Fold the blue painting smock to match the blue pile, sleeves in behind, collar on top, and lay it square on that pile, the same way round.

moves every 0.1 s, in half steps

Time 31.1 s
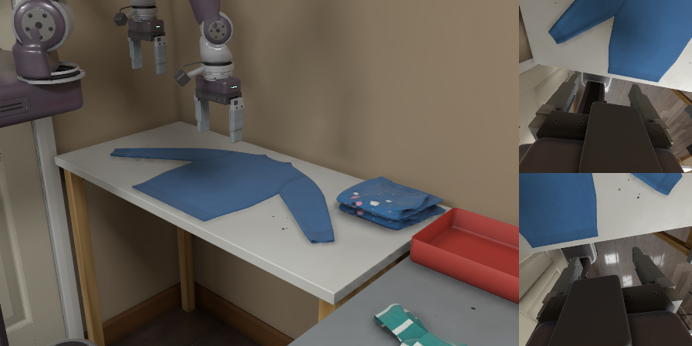C523 R480602547501600500574499432094e448482542 L428582623500600500574500433094e376480610

R497498499 L497498499
B502497500
B506488500
B512477500
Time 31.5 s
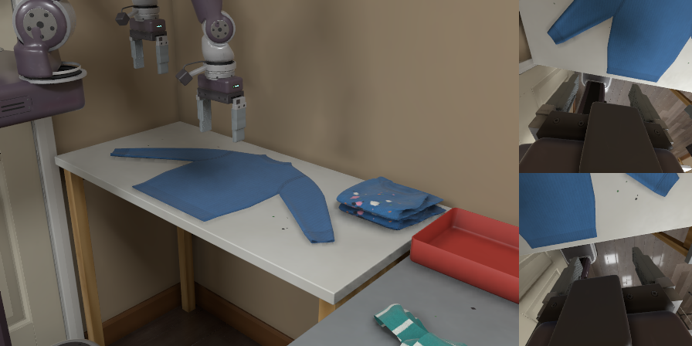C523 R482601546501600500573499432094e450482541 L430582622501600500574499432094e379480609

B518466500
B523456500
B526449500
B528446500
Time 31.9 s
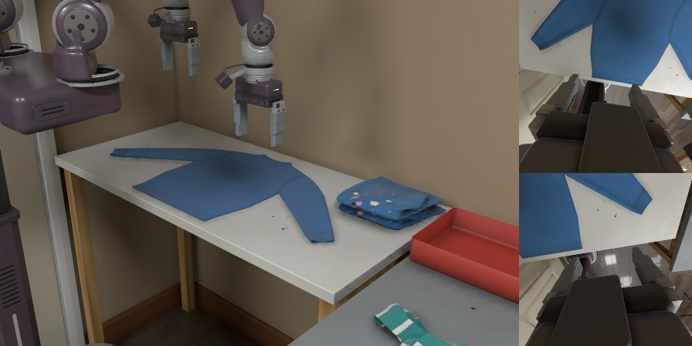C523 R505602540501600500573499432094e470482536 L453582616500600500574500432094e398480604

B529445500
L494498501 B528446500
R494496501 B526449500
B523455500
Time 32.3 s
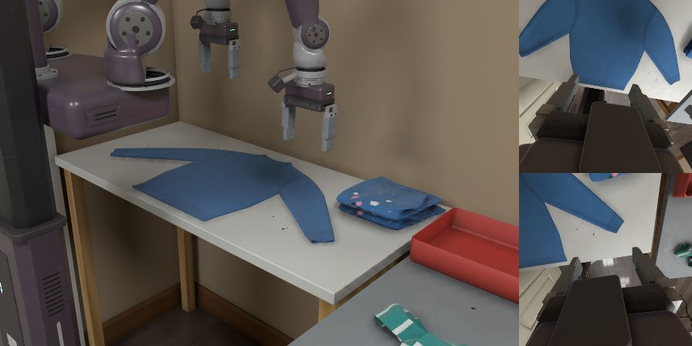C523 R530602533501600500573500432094e495482529 L479582609500600500574500433094e424480597

B519464500
B513474500
B507486500
hold
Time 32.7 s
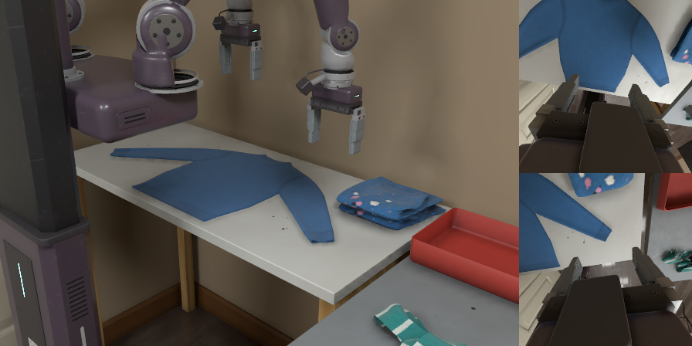C523 R541602530500600500573500432094e508482525 L489582606500600500574500432094e436479593

hold
hold
hold
hold
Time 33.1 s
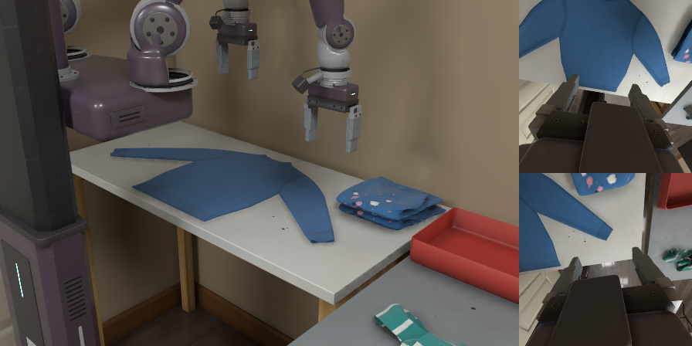C523 R539602531501600500574499432094e508482525 L487582607500600500574499433094e436480594

hold
hold
hold
R494500501500502500460 L483500507500498500460
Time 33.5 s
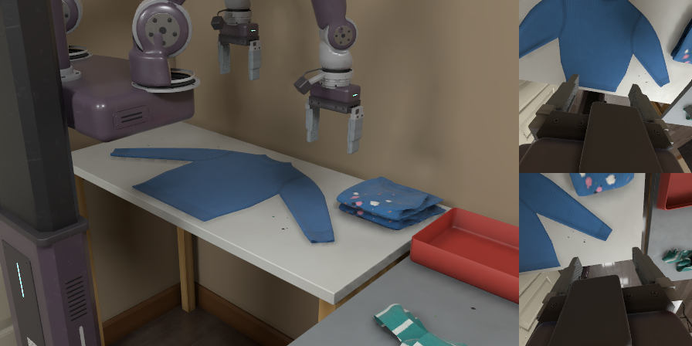C523 R540602530501600500573499432092e508482525 L488582606500600500574500433093e437480593

R497506499500504500460 L475502512500496500460
R497510499500506500467 L467504519500496500464
R497512499500506500500 L460506522500494500500
R496514500500508500500 L450510526500492500500
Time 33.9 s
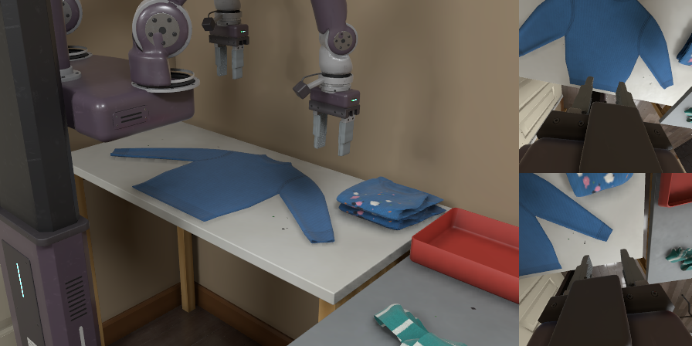C523 R540604530500600500571500429054e510484525 L482584610500600500576500435044e433478595

R496518500499510498500 L443512530500492500500
R496520500499510498500 L440514532500490500500
R496520500500510500500 L434516534500488500500
R493524499500512500500 L430520539500488500500
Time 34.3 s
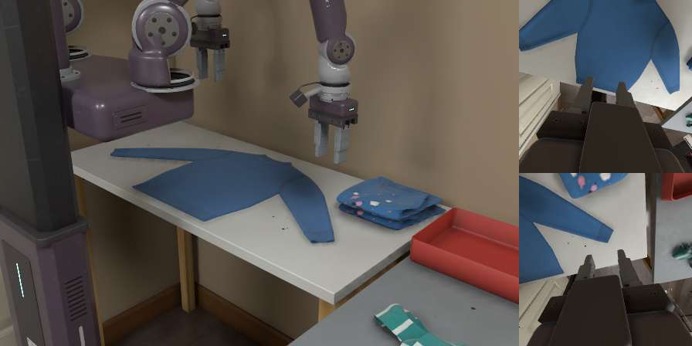C523 R539610530500600500564500423044e513487526 L468588618501600499581499442044e428476600

R493526499500514500500 L427524541501488502500
R495526498500514500500 L425528542501488502500
R495528498499514498500 L421532544501486502500
R496528500501514497500 L421534544503486501500
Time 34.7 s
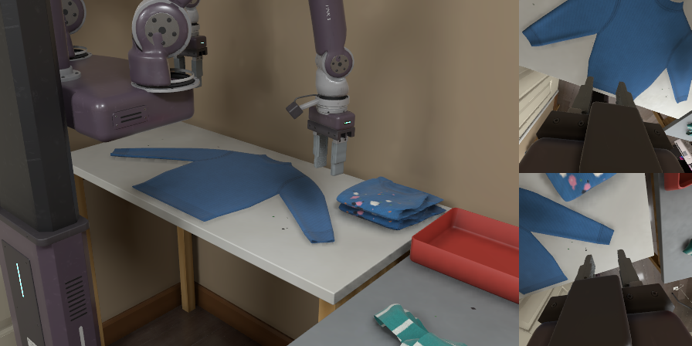C523 R539617530500600500556499417044e516492527 L452594628500600499587499451044e423477607

R494530501502514499500 L420536545502486499500
R493530499500516500500 L420538545500486500500
R495530498500516500500 L421542544501484502500
R495532498500516500500 L424544545501484502500
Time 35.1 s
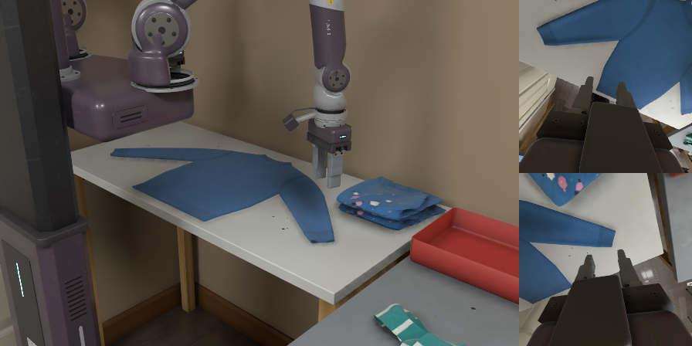C523 R538624530500600500545500411044e520498527 L435604638501600499592499461044e418480617

R493532499500516500500 L425546542501484502500
R494530501499516498500 L428550543503484501500
R495530498499514498500 L429554542503484501500
R495530498500514500500 L433556540501484502500
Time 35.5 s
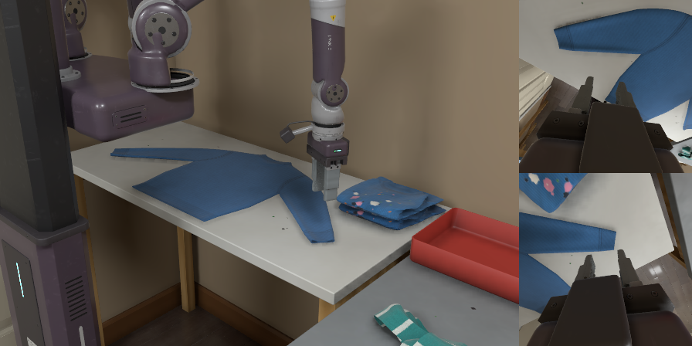C523 R537631530500600500535500406044e523505528 L420615647500600499596499472044e412489630

R495530498500514500500 L435558536501484502500
R496528500500514500500 L442558535502486499500
R496526500500514500500 L445558533502486499500
R495524498500512500500 L449558531501488502500
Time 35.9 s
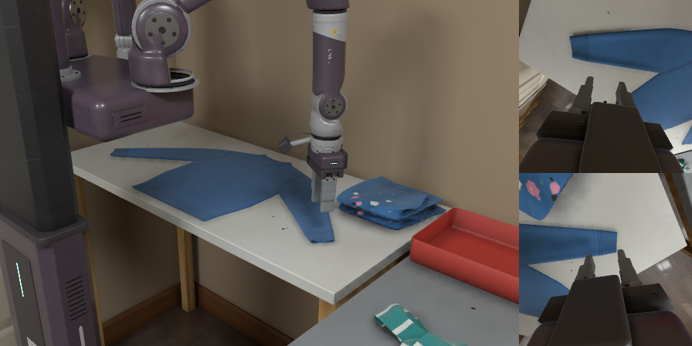C523 R536638530500600500524500403044e525511528 L407628655500600499599499483044e404500641

R496522497501512497500 L453556526501488502500
R497520499499512498500 L458552523502488499500
R497518499500510500500 L464548522502490499500
R497516499500508500500 L470542519502492499500
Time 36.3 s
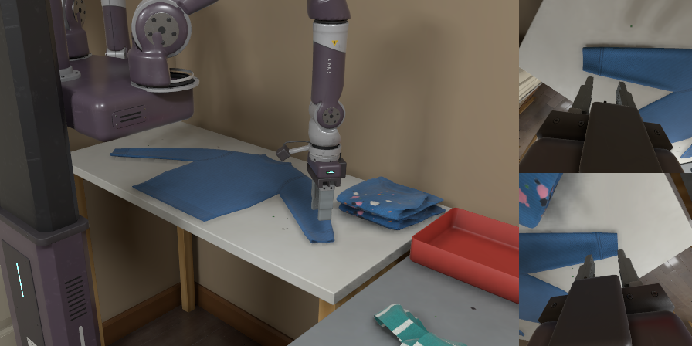C523 R536642530500600500517500401044e526515528 L400638659500600499600500490044e397512648

R496514497500506500500e514514504 L472536516502492499500e486522508
R496510497500504500500 L477528513500494500500
R499508498500504500500 L483522507500496500500
L490514503
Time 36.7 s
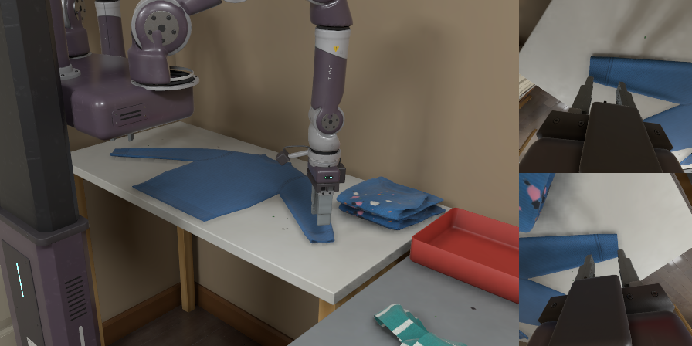C523 R536645530500600500513500401044e528518529 L395645662500600499600500495044e393518650

hold
hold
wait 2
L499498498
R497498499 L498496497
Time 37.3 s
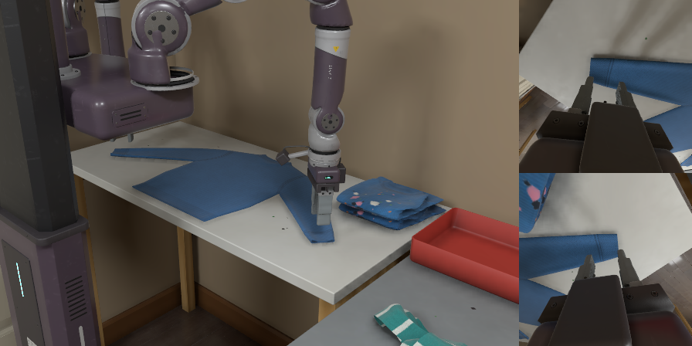C523 R536645530500600500513500401044e528518529 L395645663500600500600500495044e393519651

R496498497
hold
hold
hold
R500504500 L500504500
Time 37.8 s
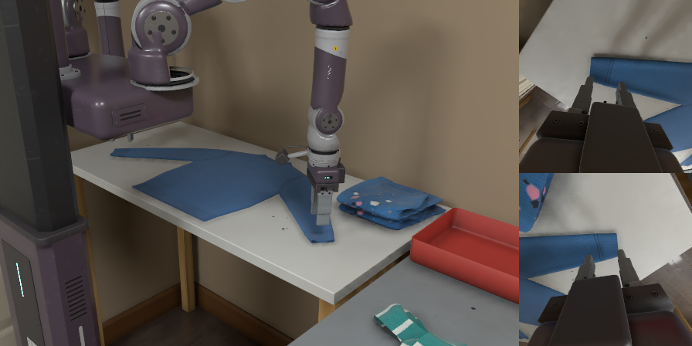C523 R535645530500600500513500401044e528518529 L395645662500600500600500495044e393519651

R498510501 L502510499
R498516501 L503516498
R498520501 L503520498
R498522501 L503522496
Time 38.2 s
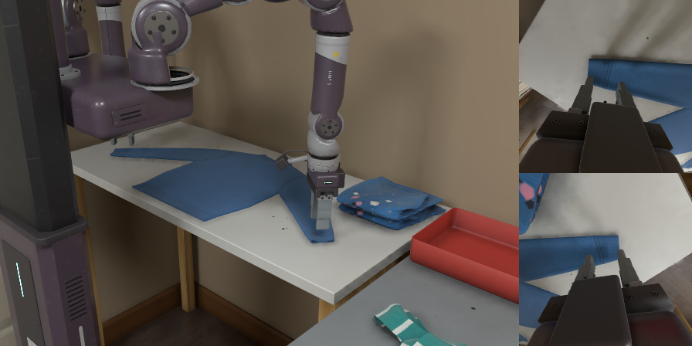C523 R535648530500600500513500401044e529522529 L395649662500600499600500495044e394522651

R498520501 L502520499
R500516500 L501518497
R500512500 L501512497
L501506497
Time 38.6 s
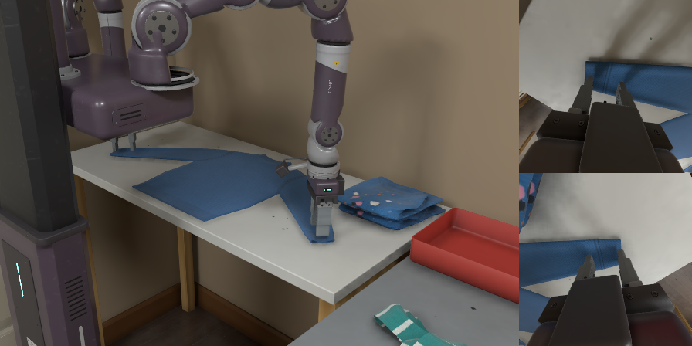C523 R536652531500600500513500401044e530526530 L396653662500600500600500495044e394526652

hold
hold
R497502499 L497502499
R497504499 L499504498
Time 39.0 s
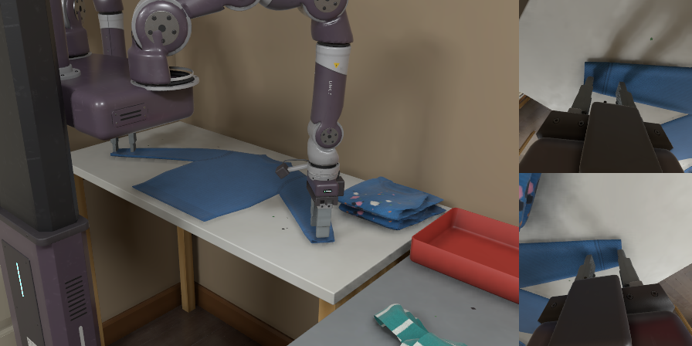C523 R536653531500600500513500401044e530526530 L396654662500600500600500495044e394527652

R499504498 L499502498
hold
hold
hold
R497500499 L499502498
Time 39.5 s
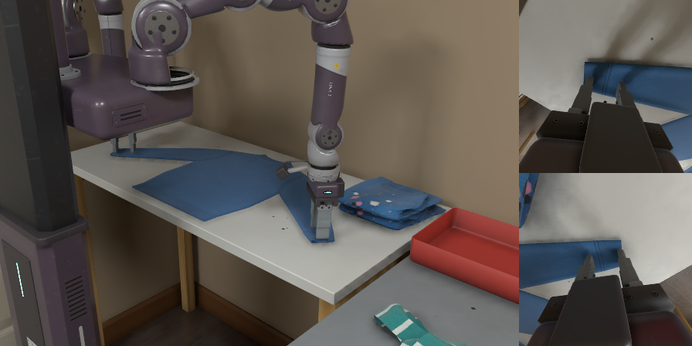C523 R536654531500600500513500401044e530527530 L396654662500600500600500495044e394527652

R498504501 L499504498
hold
R499500498
hold
R499498498
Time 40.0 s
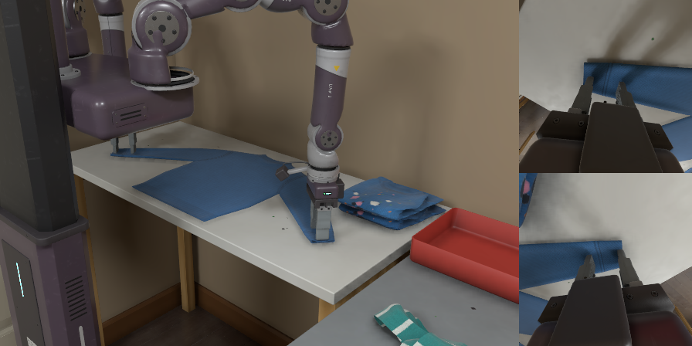C523 R536654531500600500513500401044e530527530 L396655662500600500600500495044e394528652

hold
R499500498 L500502500
R499502498 L500504500
hold
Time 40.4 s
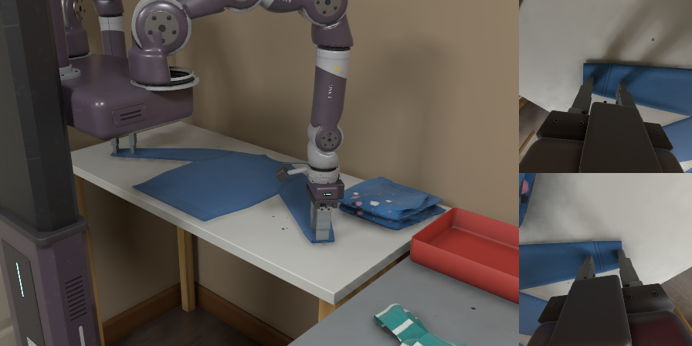C523 R536655531500600500513500401044e530528530 L396655662500600500600500495044e395529652

R500500500
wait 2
R497500499 L497502499
R497502499
R499502498 L499502498
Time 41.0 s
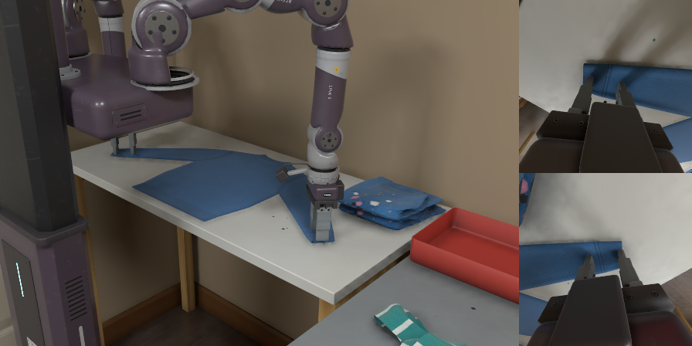C523 R536655531500600500513500401044e530528530 L396656662500600500600500495044e394529652

hold
hold
hold
R497502499 L499502498
R497504499 L499504498
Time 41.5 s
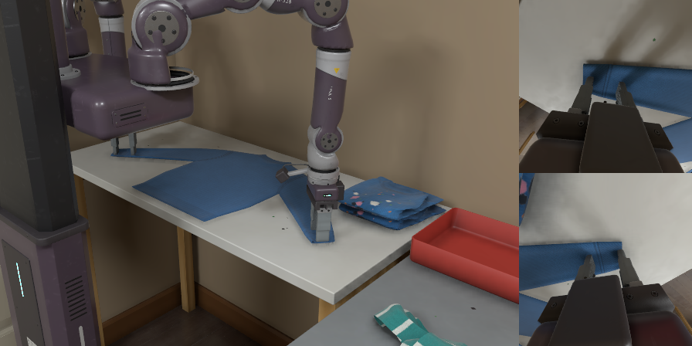C523 R536656531500600500513500401044e530529530 L396656662500600500600500495044e394529652

hold
hold
R497502504500500500495 L503502498500500500495
R498500508 L508502498
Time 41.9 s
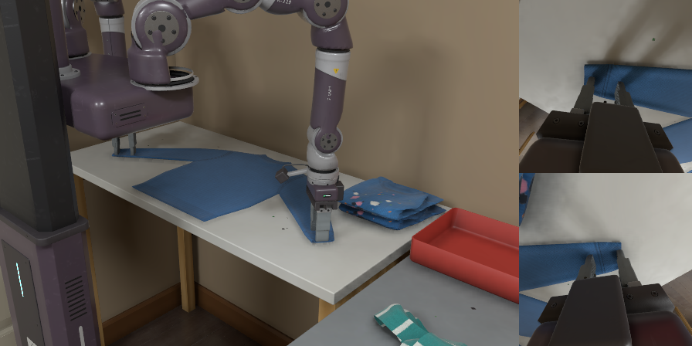C523 R535656531500600500513500401039e530529530 L397656662500600500600500495039e395529652

R497500511500500500495 L511502499500500500495
R497502511500500500495 L511502499
R497500511500500500495 L512502498500500500495
R497500511500500500495 L512502498
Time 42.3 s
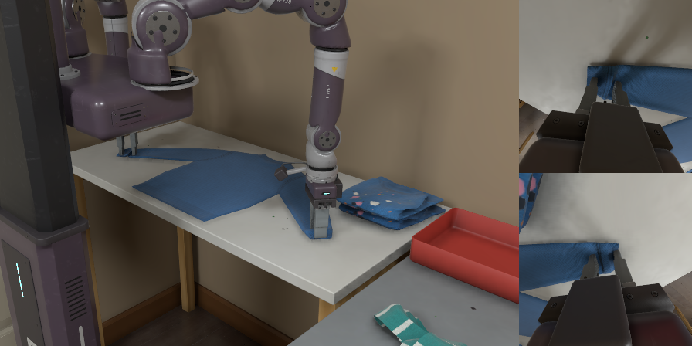C523 R535656534500600500513500401029e530529533 L399656662500600500600500495029e397529652

R497502511500500500495 L511502499500500500495
R499500510500500500495 L509502500
R498500505500500500495 L507502501500500500495
R498502501500500500495
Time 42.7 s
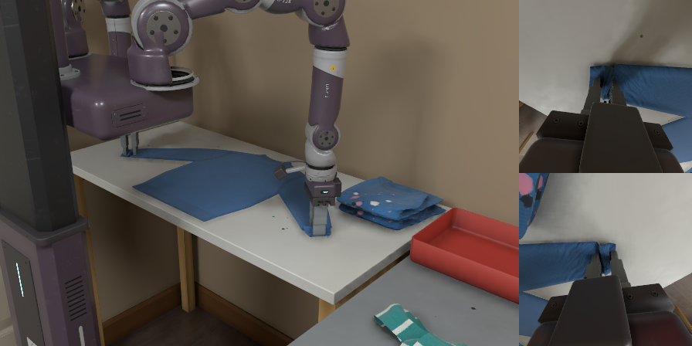C523 R535656536500600500513499401021e529529535 L401656662500600500600500495020e399529652

R500500500500500500495 L500502500500500500495
hold
R499502498502500499495 L500502500500500500495
hold
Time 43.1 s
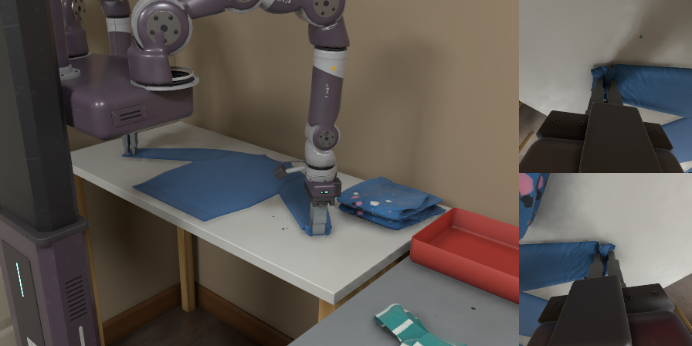C523 R535656536500600500513500401012e529529535 L401656662500600500600500495011e399529653

R499500498500500500497 L499502498500500500497
hold
R500502500500500500497 L499502498500500500497
hold
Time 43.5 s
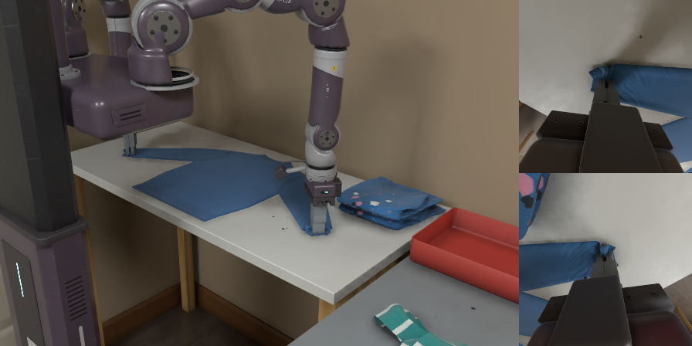C523 R535656536500600500513500401004e529529534 L401656662500600500600500495004e399529653

R499500498500500500497
L499500498
L501492497500504500497
R497500499500500500505 L502482495500508500500
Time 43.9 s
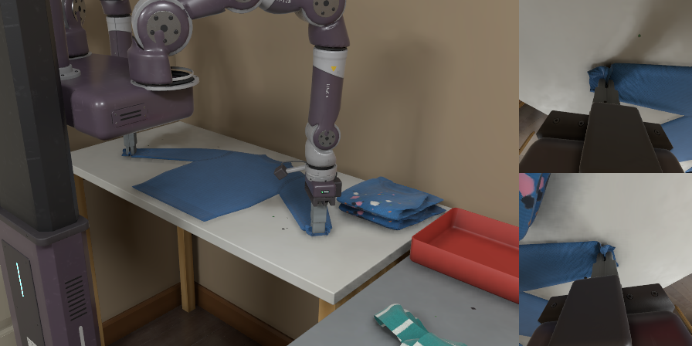C523 R535656536500600500513500401003e529529534 L401655662500600500600500493003e399529653

L503474494500510500500
L505468493500510500505
L508464489500512500500
L508462486500514500500
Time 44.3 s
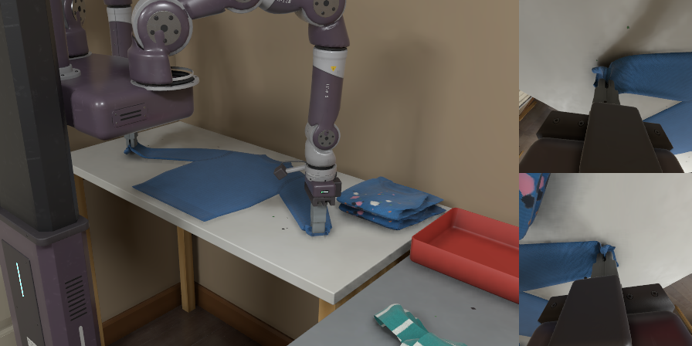C523 R535656536500600500513500401004e529529535 L403648660500600500599500485004e400522651

L512460484500516500500e511462478
L514456481498518501500e514460467
L520452478499520503500
L522450474501520502500
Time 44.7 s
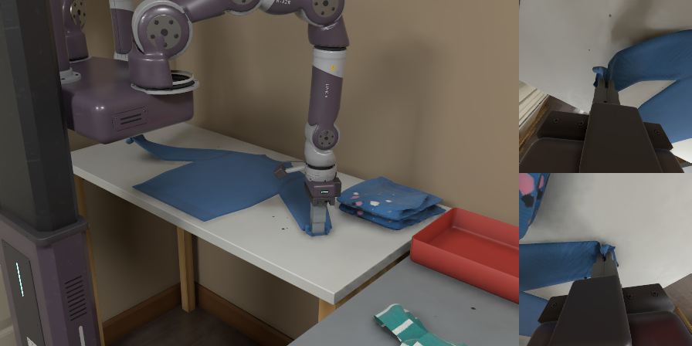C523 R535656536500600500513500401004e529529535 L407638656499600501596501471004e403513645

L526450469501520502500
L531452465500522504500
L535454460500524504500
L538454453501524502500
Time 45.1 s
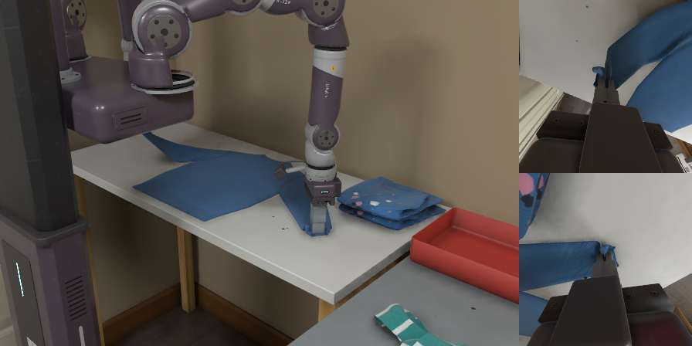C523 R535656536500600500513500401004e529529535 L414627648497600502589504455004e408503633

L543458450501524502500
L546464447502526503500
L548468443502526503500
L552474441502526503500
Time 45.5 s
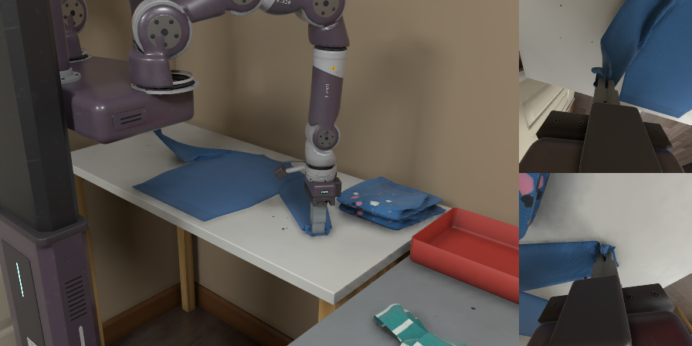C523 R535656536500600500513500401004e529529535 L425620637494600505579508439004e414496620

L555482439503526505500
L557488438503526505500
L557494438503528505500
L555502439505528504500
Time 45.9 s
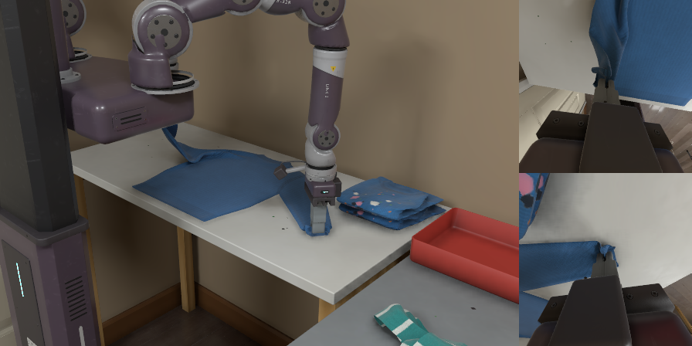C523 R535656536500600500513500401004e529529535 L437617623491599511564514425004e422495606

L555510439505526504500
L554518440505526504500
L551524444506526503500
L549530448506526503500
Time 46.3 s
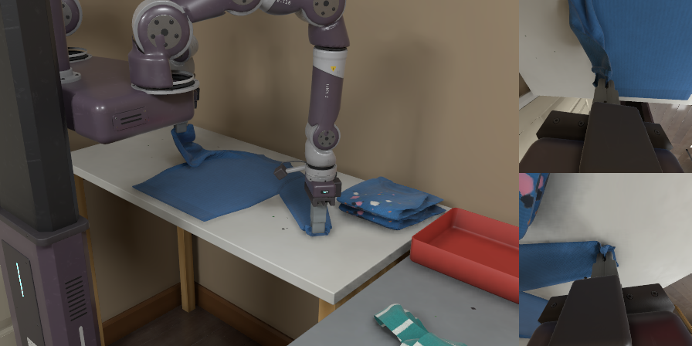C523 R535656536500600500513500401004e529529535 L449622611490598518548521415004e429499595

L543534450506526503500
L541538454508526502500
L537542459508524502500
L532544464508522502500
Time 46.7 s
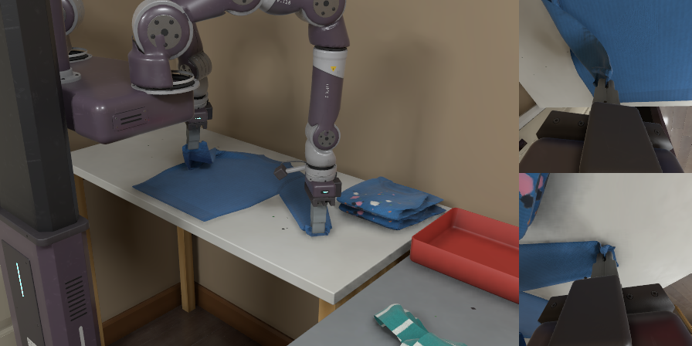C523 R535656536500600500513500401004e529529535 L457630602491596526531528409004e436509585

L528544468510522501500
L524544473510520501500
L520544478507520501500
L515542482507518501500
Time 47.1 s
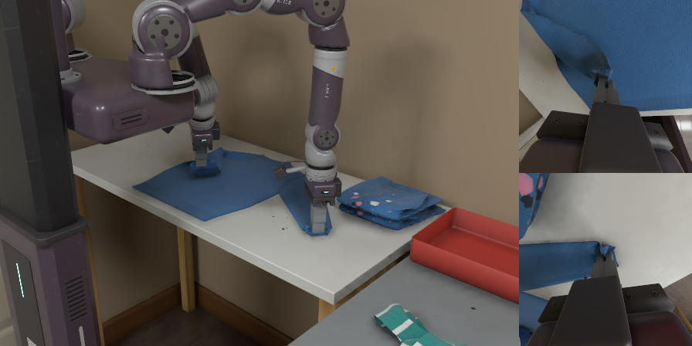C523 R535656536500600500513500401004e529529535 L462639597493594533518534408004e441520578

L512538484509516500500
L511536487507516501500
L509532491506514499500
L505528493506512499500
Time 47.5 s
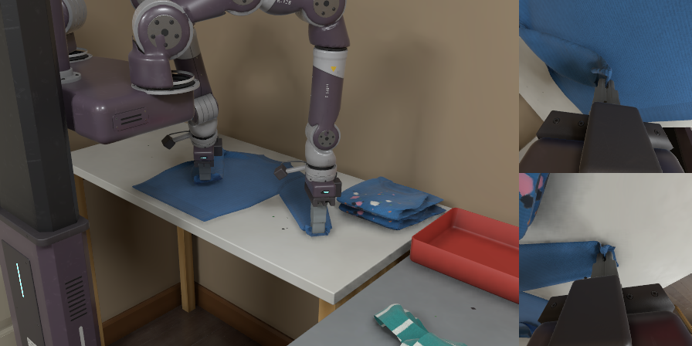C523 R535656536500600500513500401004e529529535 L465648594497592540506540409004e442529574

L502524495504510500500
L500518496503508498500
L501508497502504499500
hold
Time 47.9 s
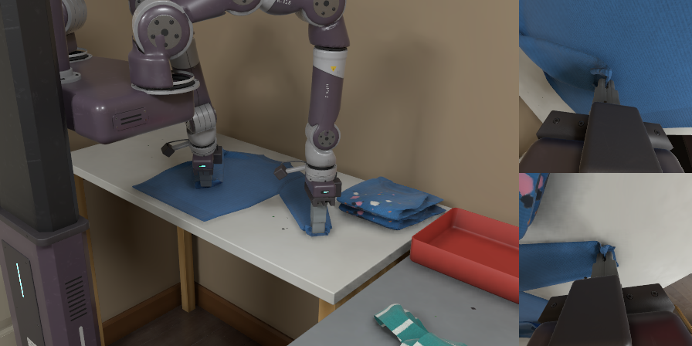C523 R535656536500600500513500401004e529529535 L466651593499591542502542409004e442534572

hold
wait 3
L496500500
hold
hold
